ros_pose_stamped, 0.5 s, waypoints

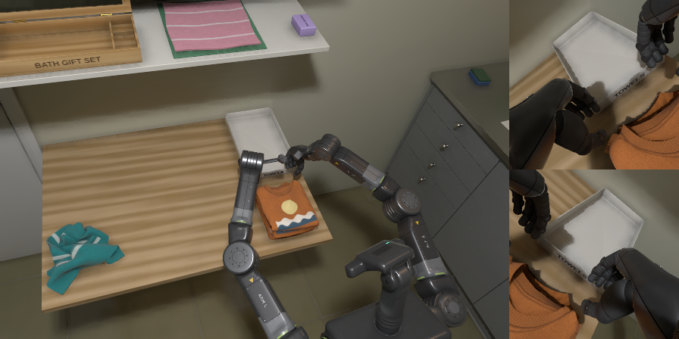R 758 -49 81, -9 14 -99, 99 11 -7, 29, tips 14 25 124, 21 69 125, 4 69 125, -13 70 122, -28 72 109. L 766 96 80, -10 -13 -99, -97 24 7, 29, tips 15 -25 124, 21 -69 125, 4 -69 125, -13 -70 122, -28 -71 109. Base. Camera -48 537 1244, 56 -30 -77, -36 -93 9
right_pose: {position: {x: 0.7581, y: -0.0487, z: 0.0812}, orientation: {x: -0.666, y: -0.741, z: -0.024, w: 0.079}}
right_gripper: {position: 0.0292}
right_thumb: {thumb_x: 0.0144, thumb_y: 0.0247, thumb_z: 0.1244}
right_index: {index_x: 0.0212, index_y: 0.0689, index_z: 0.1254}
right_middle: {middle_x: 0.0039, middle_y: 0.0689, middle_z: 0.1255}
right_ring: {ring_x: -0.0125, ring_y: 0.0697, ring_z: 0.1217}
right_little: {little_x: -0.0276, little_y: 0.0716, little_z: 0.1094}
left_pose: {position: {x: 0.7659, y: 0.0959, z: 0.0796}, orientation: {x: 0.617, y: -0.782, z: 0.020, w: 0.082}}
left_gripper: {position: 0.0289}
left_thumb: {thumb_x: 0.0146, thumb_y: -0.0252, thumb_z: 0.1238}
left_index: {index_x: 0.0208, index_y: -0.0690, index_z: 0.1253}
left_middle: {middle_x: 0.0038, middle_y: -0.0692, middle_z: 0.1251}
left_ring: {ring_x: -0.0126, ring_y: -0.0695, ring_z: 0.1218}
left_little: {little_x: -0.0278, little_y: -0.0714, little_z: 0.1094}
base: {forward: 0.0000, left: 0.0000, turn_left: 0.000}

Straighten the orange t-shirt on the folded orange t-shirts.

right_pose: {position: {x: 0.7512, y: -0.0514, z: 0.1111}, orientation: {x: -0.666, y: -0.743, z: -0.046, w: 0.054}}
right_gripper: {position: 0.0307}
right_thumb: {thumb_x: 0.0154, thumb_y: 0.0237, thumb_z: 0.1244}
right_index: {index_x: 0.0212, index_y: 0.0699, index_z: 0.1254}
right_middle: {middle_x: 0.0039, middle_y: 0.0687, middle_z: 0.1254}
right_ring: {ring_x: -0.0125, ring_y: 0.0696, ring_z: 0.1217}
right_little: {little_x: -0.0276, little_y: 0.0726, little_z: 0.1094}
left_pose: {position: {x: 0.7593, y: 0.1007, z: 0.1103}, orientation: {x: 0.616, y: -0.785, z: 0.045, w: 0.055}}
left_gripper: {position: 0.0298}
left_thumb: {thumb_x: 0.0146, thumb_y: -0.0243, thumb_z: 0.1238}
left_index: {index_x: 0.0208, index_y: -0.0700, index_z: 0.1253}
left_middle: {middle_x: 0.0038, middle_y: -0.0681, middle_z: 0.1250}
left_ring: {ring_x: -0.0126, ring_y: -0.0705, ring_z: 0.1218}
left_little: {little_x: -0.0278, little_y: -0.0722, little_z: 0.1094}
base: {forward: 0.0001, left: 0.0000, turn_left: 0.000}
